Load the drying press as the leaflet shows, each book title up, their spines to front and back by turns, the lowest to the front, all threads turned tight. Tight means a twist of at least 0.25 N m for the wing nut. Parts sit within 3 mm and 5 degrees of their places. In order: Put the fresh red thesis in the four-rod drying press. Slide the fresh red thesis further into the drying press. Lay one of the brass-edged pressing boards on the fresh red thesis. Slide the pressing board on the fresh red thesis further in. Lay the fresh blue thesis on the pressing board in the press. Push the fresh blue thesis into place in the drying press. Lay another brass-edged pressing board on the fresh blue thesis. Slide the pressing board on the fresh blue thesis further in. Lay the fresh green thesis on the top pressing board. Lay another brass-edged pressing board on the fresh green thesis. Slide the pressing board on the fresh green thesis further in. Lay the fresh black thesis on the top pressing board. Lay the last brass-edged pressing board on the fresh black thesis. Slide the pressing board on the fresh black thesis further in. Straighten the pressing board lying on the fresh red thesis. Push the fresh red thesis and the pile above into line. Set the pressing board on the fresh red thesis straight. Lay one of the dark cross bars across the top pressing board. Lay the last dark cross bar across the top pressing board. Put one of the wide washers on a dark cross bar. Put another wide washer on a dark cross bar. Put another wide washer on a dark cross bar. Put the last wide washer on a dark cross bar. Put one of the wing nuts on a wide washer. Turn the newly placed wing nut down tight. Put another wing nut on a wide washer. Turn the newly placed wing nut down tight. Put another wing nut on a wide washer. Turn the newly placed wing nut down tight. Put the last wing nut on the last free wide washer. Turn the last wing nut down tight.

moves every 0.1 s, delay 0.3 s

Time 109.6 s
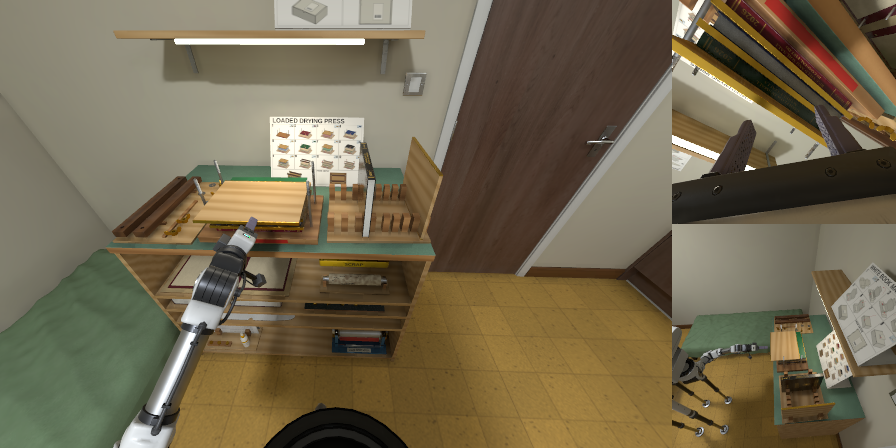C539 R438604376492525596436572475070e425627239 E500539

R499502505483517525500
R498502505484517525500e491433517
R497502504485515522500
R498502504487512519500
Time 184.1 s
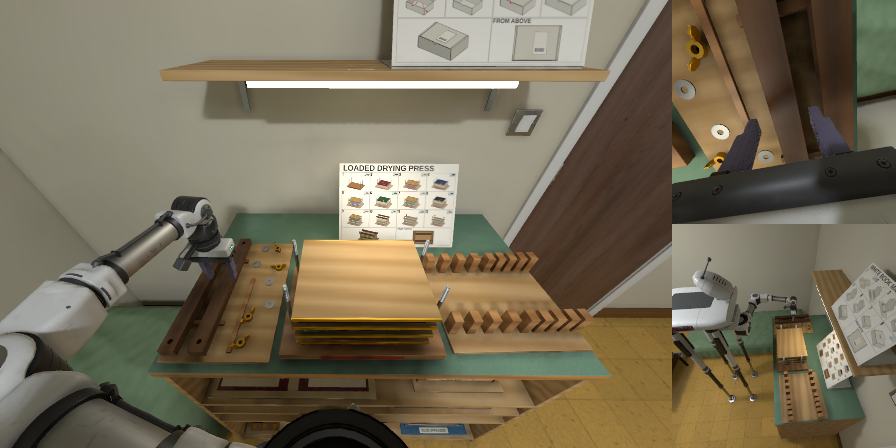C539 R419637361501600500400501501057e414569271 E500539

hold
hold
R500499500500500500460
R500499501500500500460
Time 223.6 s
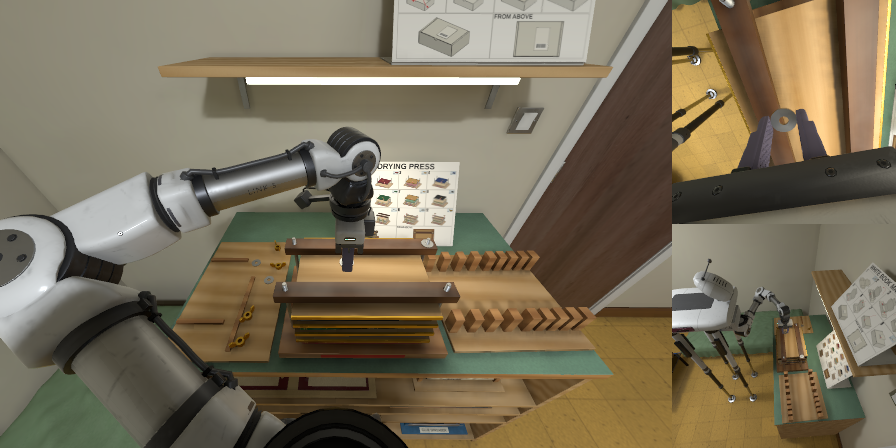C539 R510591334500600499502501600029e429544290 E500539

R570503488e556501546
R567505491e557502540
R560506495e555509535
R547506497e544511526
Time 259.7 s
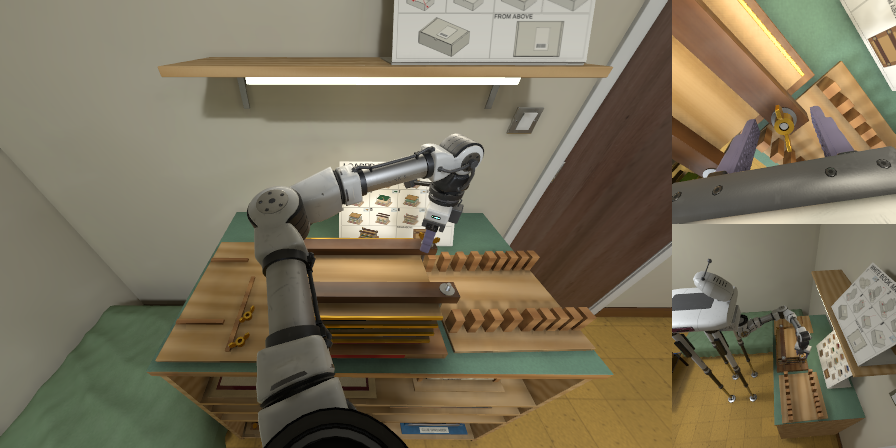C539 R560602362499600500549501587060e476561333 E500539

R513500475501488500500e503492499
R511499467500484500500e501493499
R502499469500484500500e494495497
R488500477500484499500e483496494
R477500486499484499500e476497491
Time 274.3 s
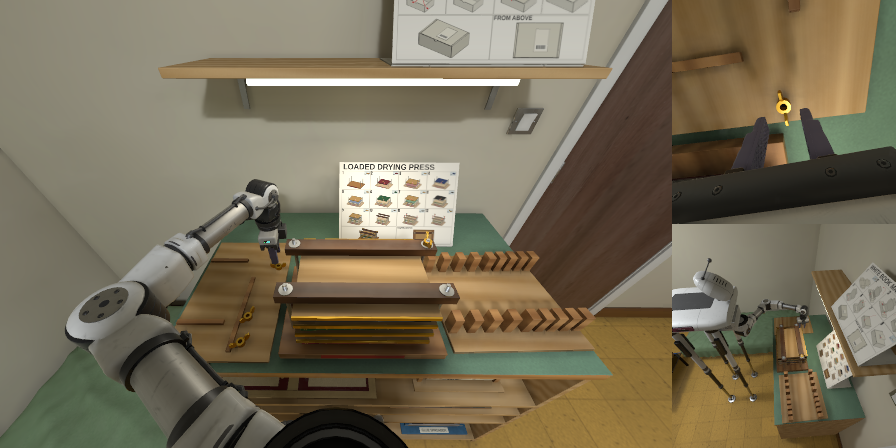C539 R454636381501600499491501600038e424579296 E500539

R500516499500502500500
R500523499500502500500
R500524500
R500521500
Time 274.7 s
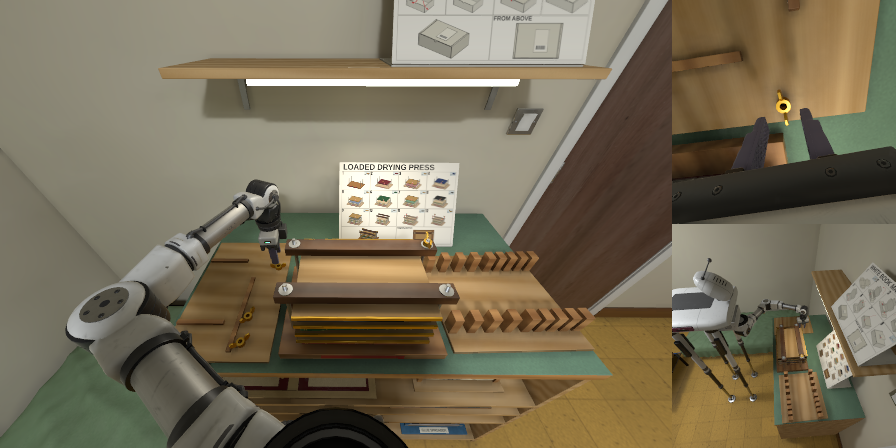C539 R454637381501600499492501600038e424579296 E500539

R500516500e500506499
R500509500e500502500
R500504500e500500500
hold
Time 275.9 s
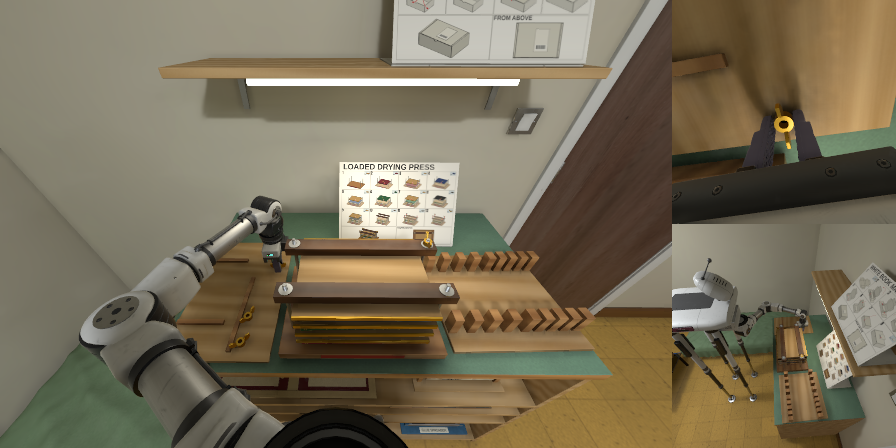C539 R454649381501600499494501600021e424585296 E500539

R500488500
R499474500
R495457500e498478499
R491446500e499471499
R487438500e499467496
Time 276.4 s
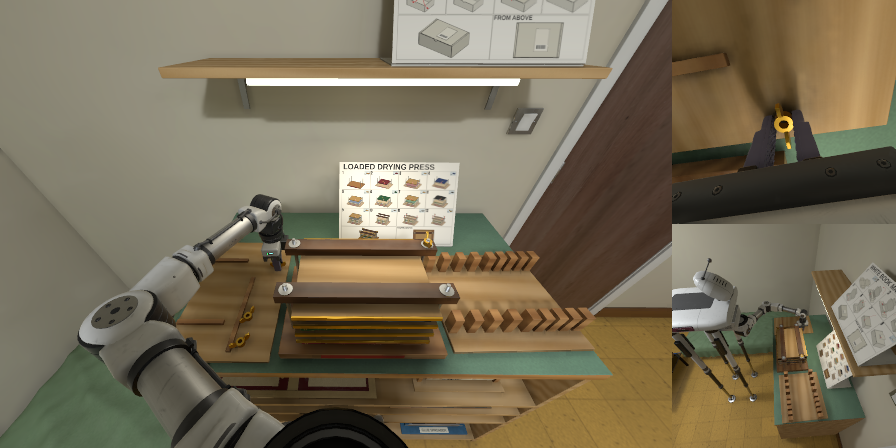C539 R454646381501600499494501600020e424584296 E500539

R487435499500499500500e501467497
R493434495500494500500e502467496
R503435490500489500500e503466496
R517441482500481500500e502469493
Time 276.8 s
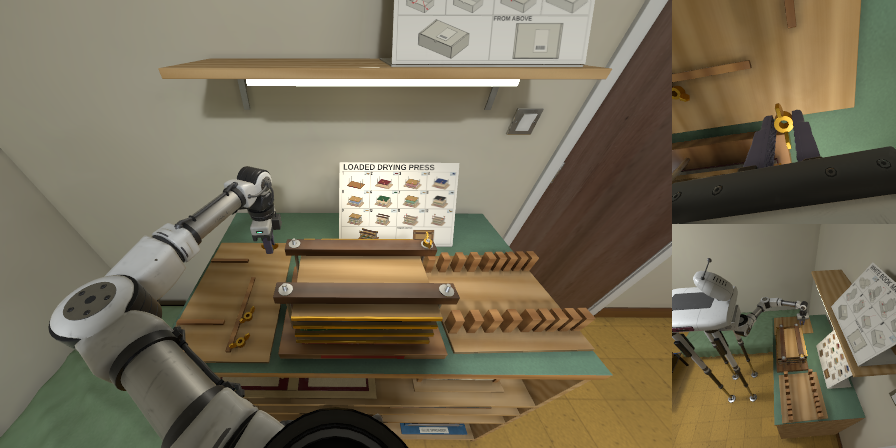C539 R450624381501600500494500600020e424574295 E500539

R531450476499475500500e503470492
R545464472499472500500e503475492
R554477470500473500500e504478495
R559491470500477500500e504484498
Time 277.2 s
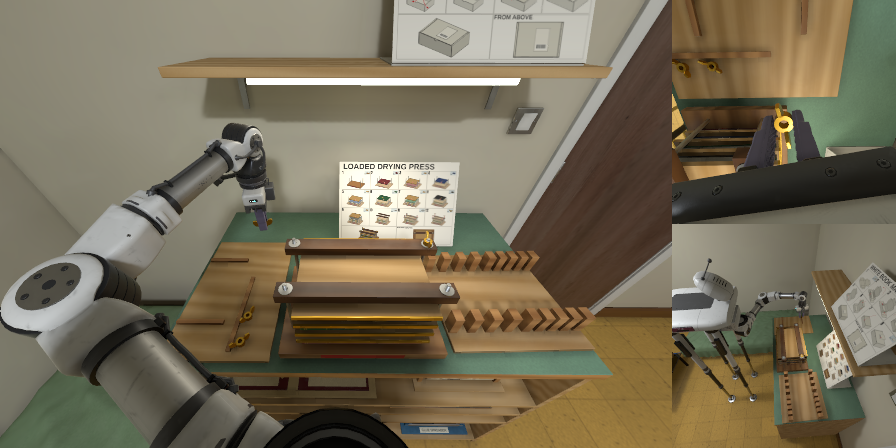C539 R453598376501600500475500597020e424560292 E500539

R562498471499480500500e507486503
R563503472499481499500e510487508
R563503472500481499500e513485510
R563503472500481499500e515484513
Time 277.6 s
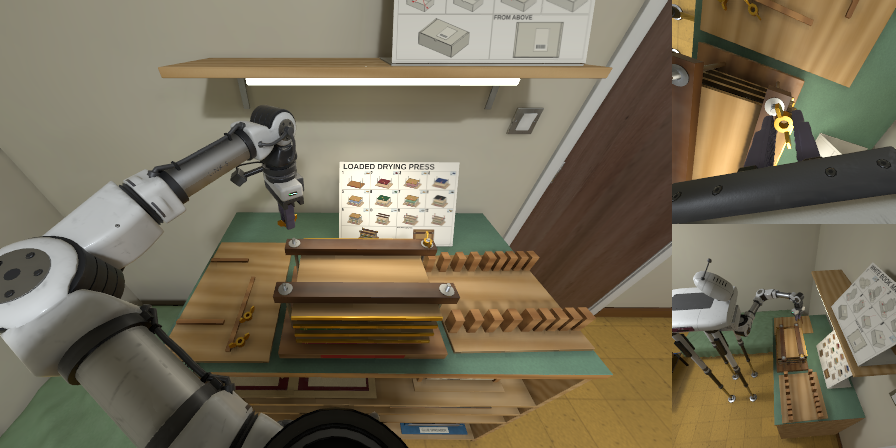C539 R475590364500600500443500582020e426551290 E500539

R564502471500481499500e517495522
R564502472500481499500e520498527
R563503472500482499500e524505533
R563502472500482499500e529499532
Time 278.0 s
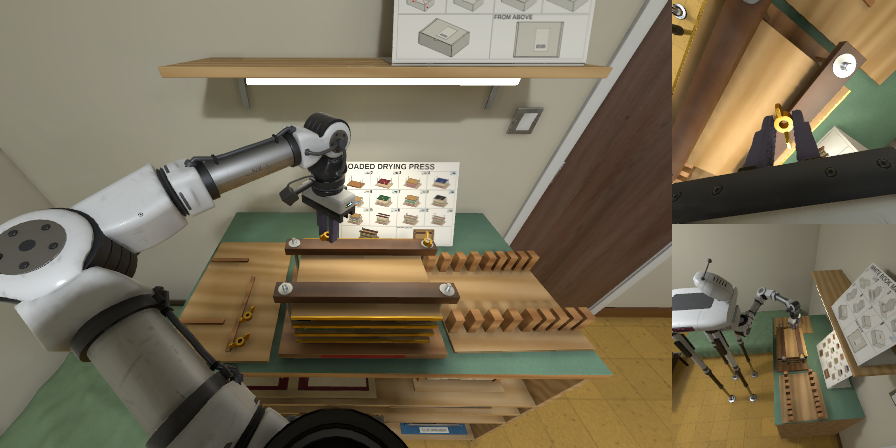C539 R500591352500600499423500564020e431545294 E500539

R563503471500481499500e534504536
R563502473500481500500e540497534
R563503475500483500500e545503537
R560504481500487499500e548501533
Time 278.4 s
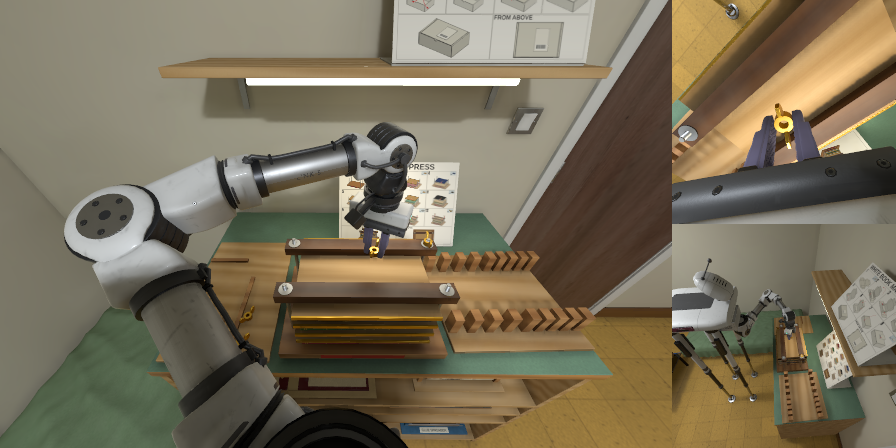C539 R525592341500600499409500542020e440544305 E500539

R555506488500492499500
R543506495e538505522
R530505499e528514519
R515504501e514515512
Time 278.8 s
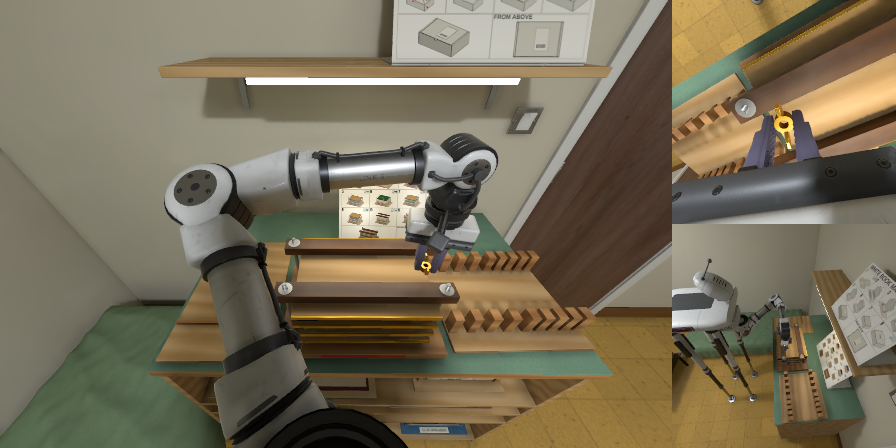C539 R550593331500600499402500522020e458544320 E500539

R505501501e505506504
hold
hold
hold
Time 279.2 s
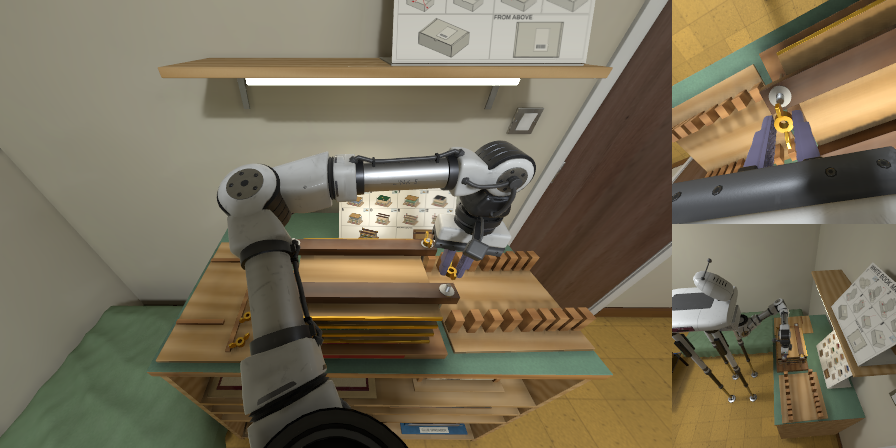C539 R560595331500600499402500521020e471548327 E500539

R500501499
R499502497
R499503495
R499503495
R499503495
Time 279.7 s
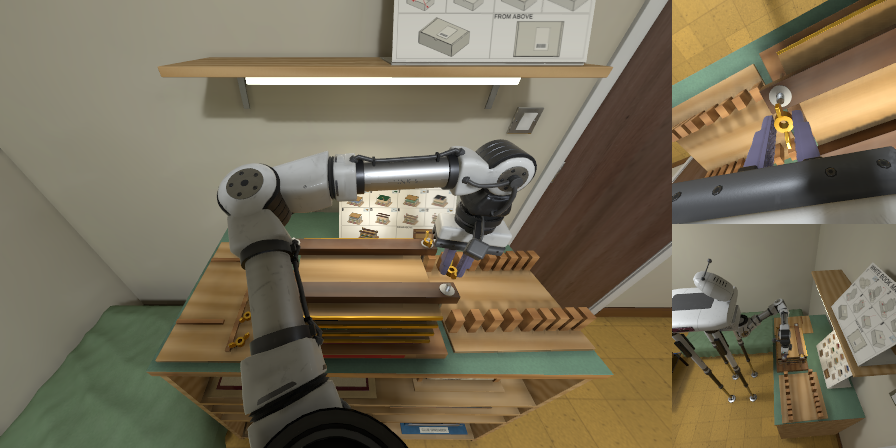C539 R560595331500600499402500521020e471548327 E500539

R499503495
R499503495
R499503496
R499504497
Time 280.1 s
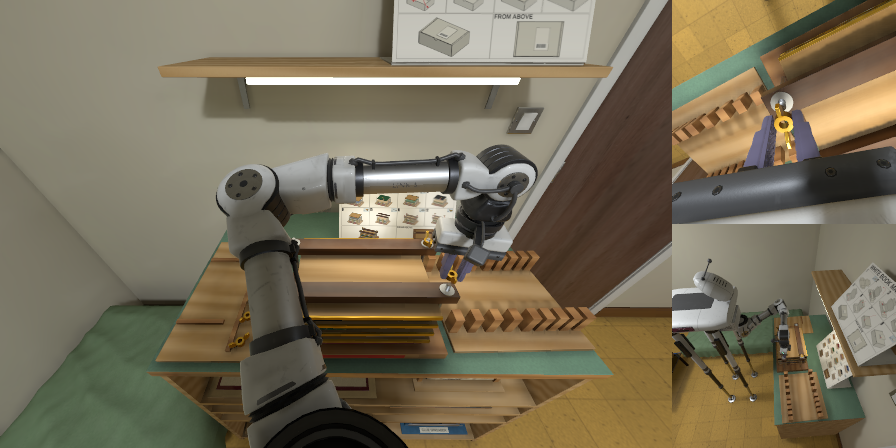C539 R560596329500600500402500521020e470548327 E500539

R500505498
R500506499
R500506500
R500506500
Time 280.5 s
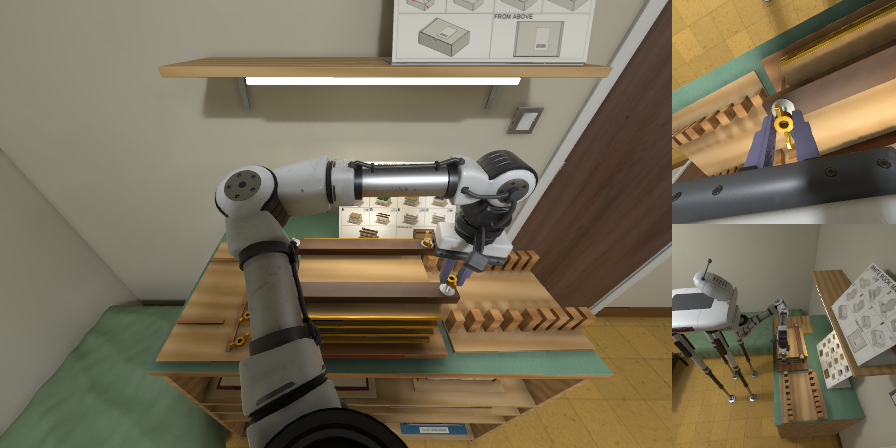C539 R560597327500600500402500521020e470549327 E500539

R500506500
R500506500
R500505500
R500504500
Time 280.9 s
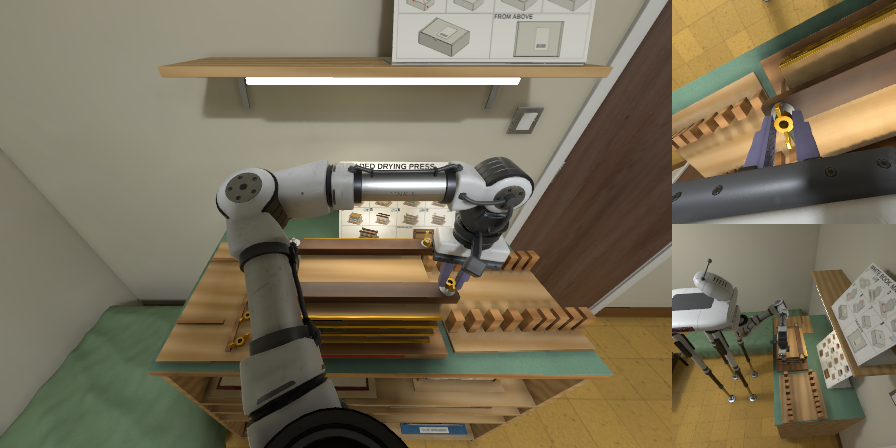C539 R560600327500600499402500521020e469550328 E500539

hold
hold
R500500500
hold
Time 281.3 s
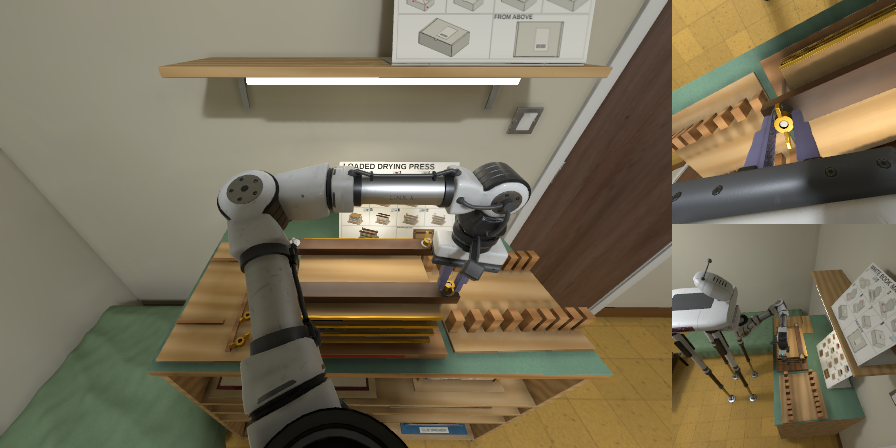C539 R560601327500600499402500521020e469551328 E500539

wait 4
R500500500500520500500
R500500500499541500500
R500500500499553501500e505520508
R500500500500553501500
R500500500500553500500e502506502
R500500500500554500500e501499500
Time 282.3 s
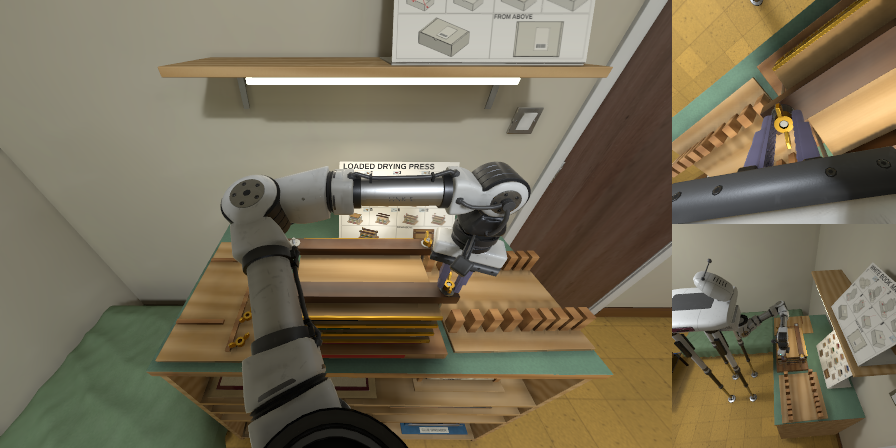C539 R560601327500600499411501546020e470554329 E500539

R499500500500554500500e500497499
R499500500500553501500e500495499
R499500500500553501500e501499500
R499500500500554501500e500499500
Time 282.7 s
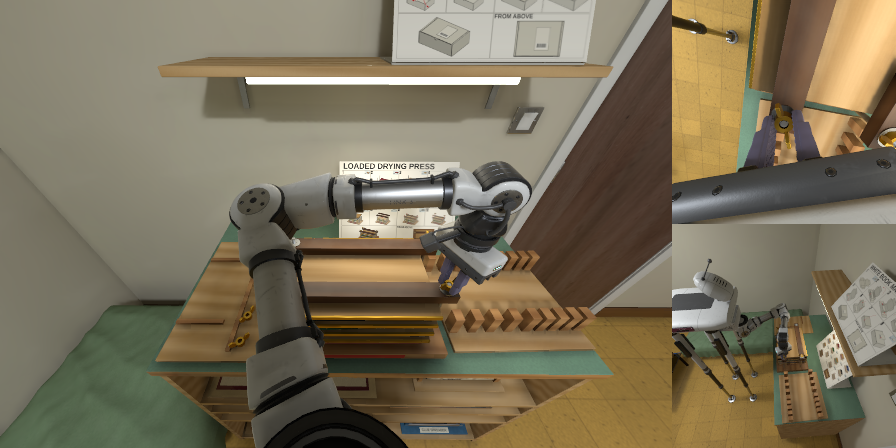C539 R560601327500600499466501594020e471558331 E500539

R500500500500554500500e501500500
R499500500500553501500e500503501
R499500500500553501500e499497499
R499500500500550501540e499497499
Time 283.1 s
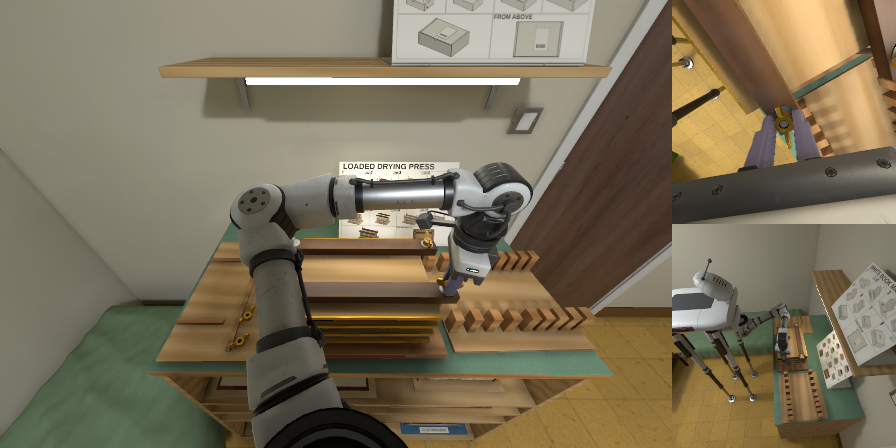C539 R560601327499600500539501592020e471558331 E500539

R499500500500533500500
R499500500500514500500
hold
R500500500500500501500
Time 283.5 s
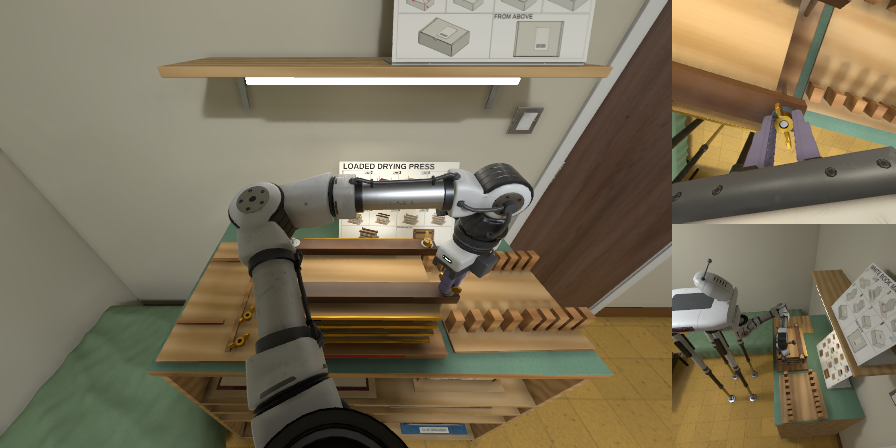C539 R560601327499600501590500543020e471557331 E500539

hold
hold
hold
R497500486500494500500
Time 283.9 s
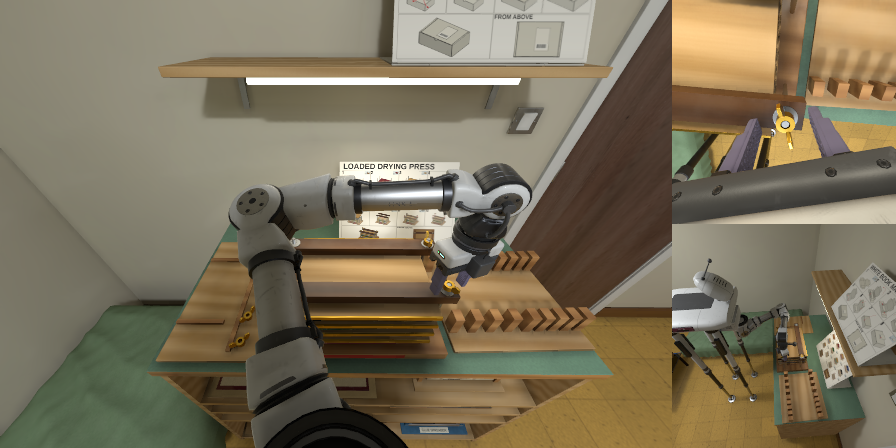C539 R559601327499600501595500531061e471558331 E500539

R493500473500487500500e493491495
R487499469500484500500e487488492
R481499475500484500500
R476500490500484500500
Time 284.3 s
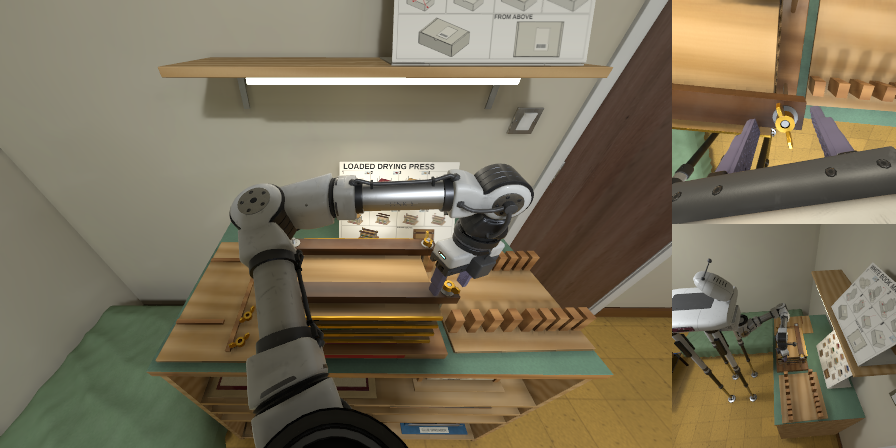C539 R559602325499600501594501534060e471558331 E500539

R474500504499484500500
R479500518499484500500
R489500525500484500500
R505500526500483500500e504493500
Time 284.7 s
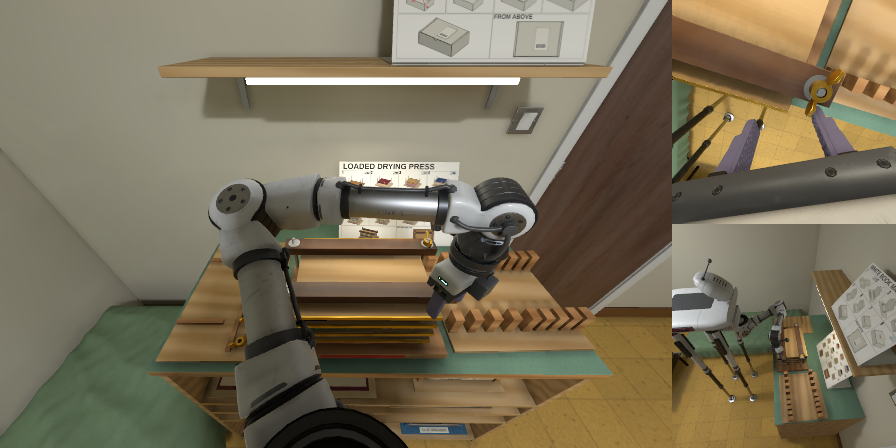C539 R552601316499600501584500554061e464554327 E500539

R520500519500483500500e519488506
R532500506501484500500e530486510
R536500492501484500500e535485510
R531500479500484500500
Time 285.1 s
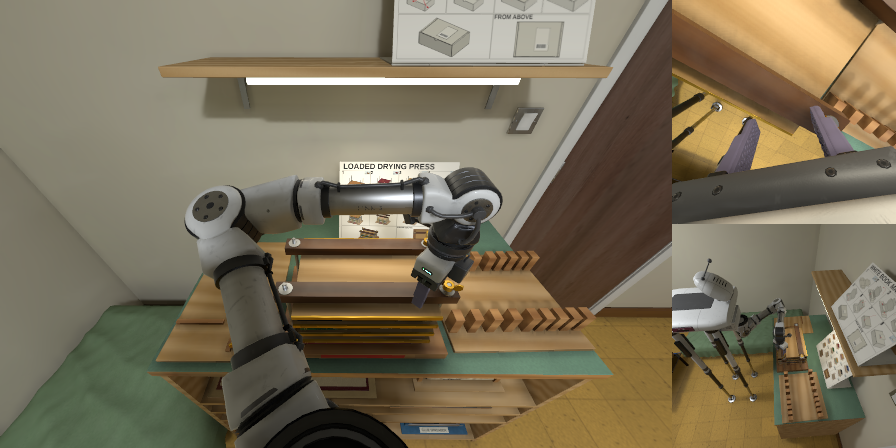C539 R548601324499600500570501572060e459555324 E500539

R521500470500484499500
R504500469500484499500
R489500475500484500500e492499497
R477499487500484500500e480512497
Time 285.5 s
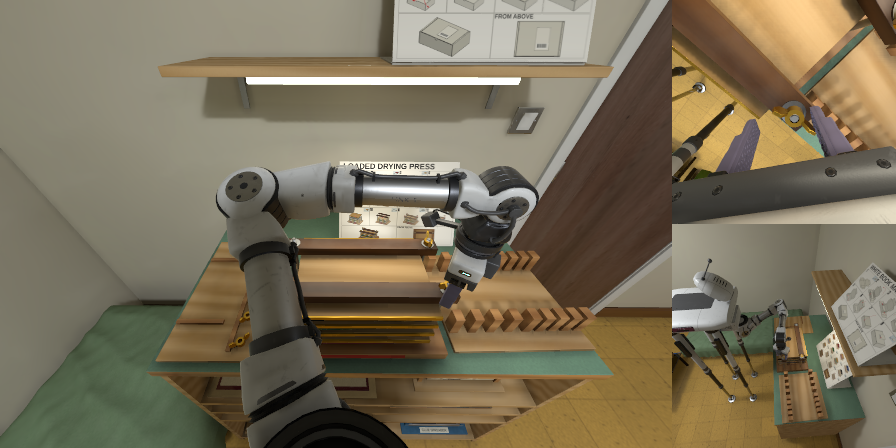C539 R560601322499600500551501586061e471549328 E500539

R472500500500484500500e472512493
R476500514500484500500e474507491
R486500523499484500500e484500492
R504500527500484500500
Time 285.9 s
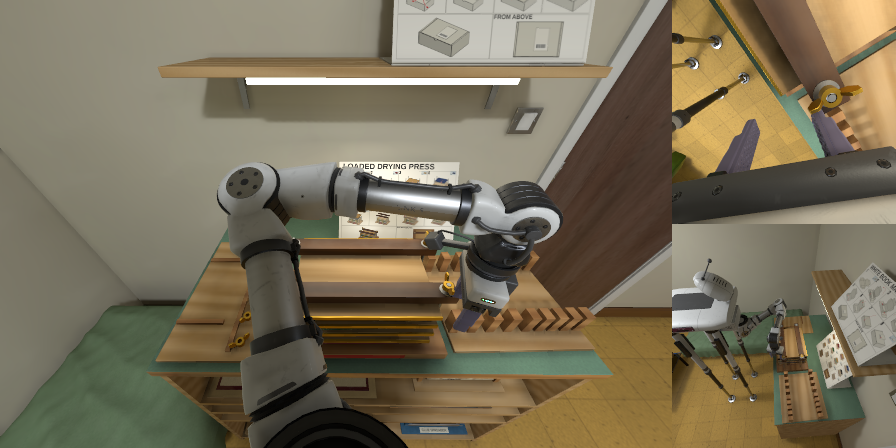C539 R558601313499600500531500595061e469548327 E500539

R519500525500484500500
R532500515500484500500
R538500504500484500500e539497514
R535500490501484500500e536503514
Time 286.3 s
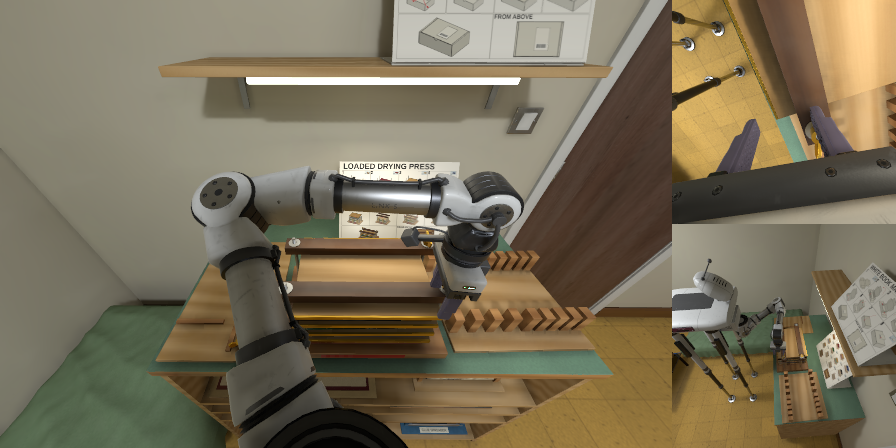C539 R553601320500600499509501600060e463549325 E500539

R525500479501484500500
R507500473500484499500
R492500474500484499500
R479500483500484500500
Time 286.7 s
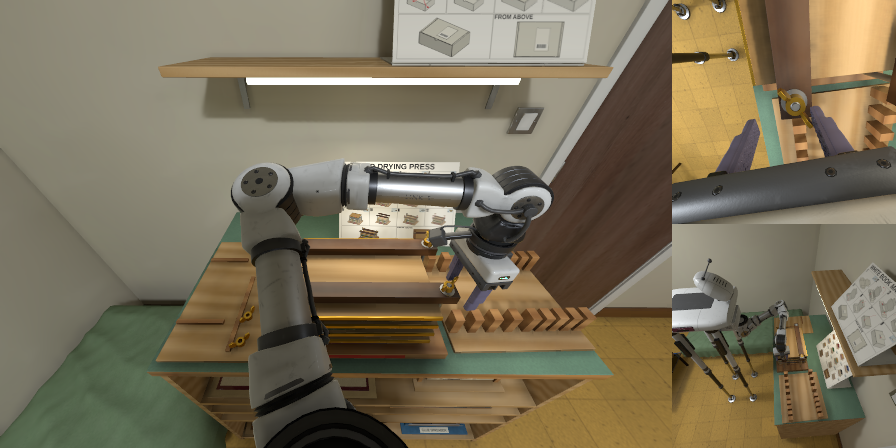C539 R566601322499600499486501599061e476549330 E500539

R472500495500484500500e473505493
R475500510499484500500e474516497
R484500522499484500500e482514498
R501500530500484500500
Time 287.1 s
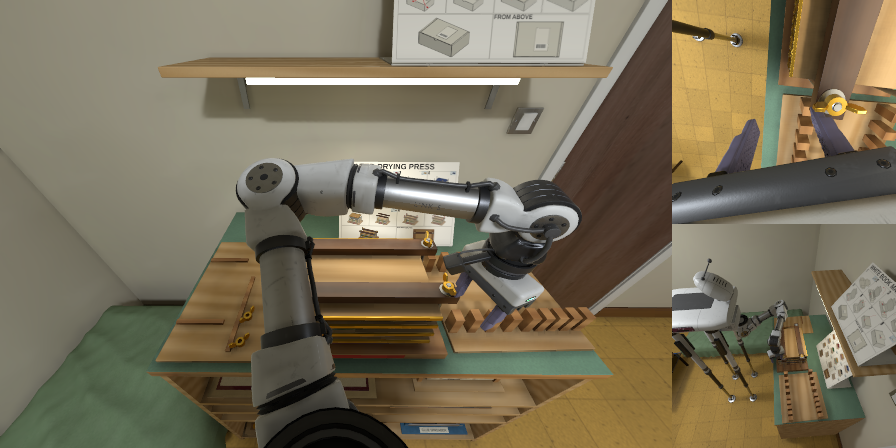C539 R565601313499600500464500593061e476546329 E500539

R515500532500484500500
R527500525500484500500
R533500515500484500500
R532500499501484500500
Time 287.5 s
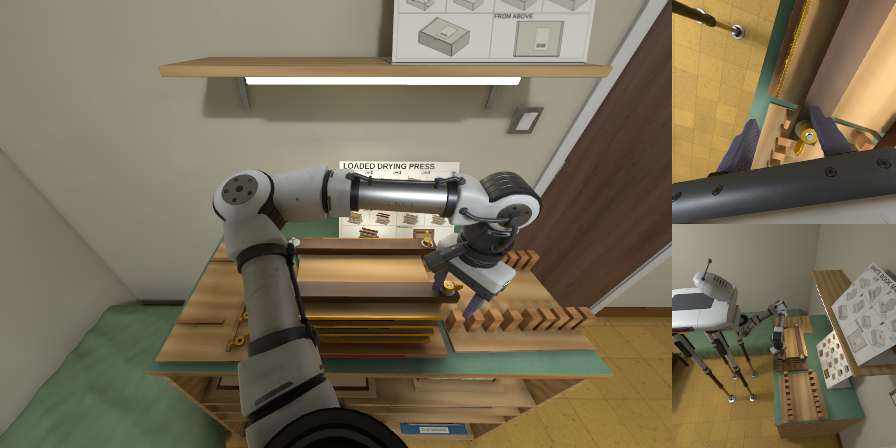C539 R559601320500600499444501583060e469550328 E500539

R524500485501484500500e524496505
R509500475501484500500e511503504
R495500472500484499500
R482500479500484499500
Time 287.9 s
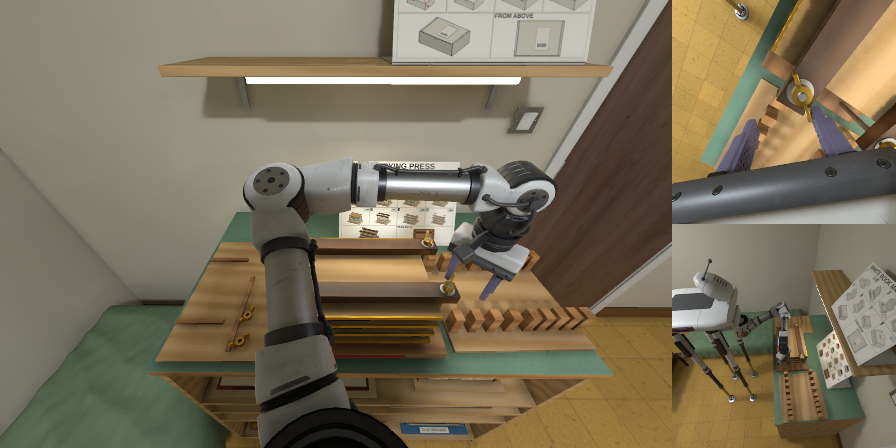C539 R570601326500600498426501568061e480548330 E500539

R475499490499484500500
R474499508499484500500
R480500523500484500500
R492501534500484500500
